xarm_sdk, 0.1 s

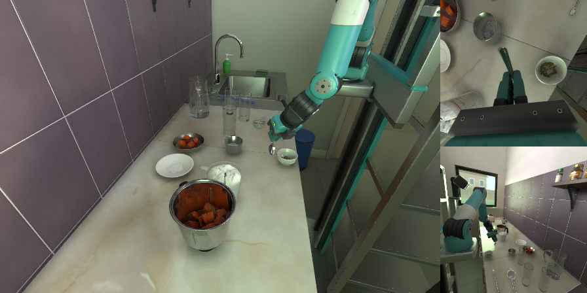R 468 171 149, 40 -35 -85, -80 -59 -13, 5. Camera 471 876 568, 23 -79 -57, -96 -27 -1
arm.set_servo_cartesian([467.9, 171.1, 149.0, -171.1, -30.9, -58.2])
arm.set_gripper_position(48)

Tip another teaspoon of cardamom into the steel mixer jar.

arm.set_servo_cartesian([438.0, 129.7, 135.2, -177.4, -30.1, -60.0])
arm.set_gripper_position(0)
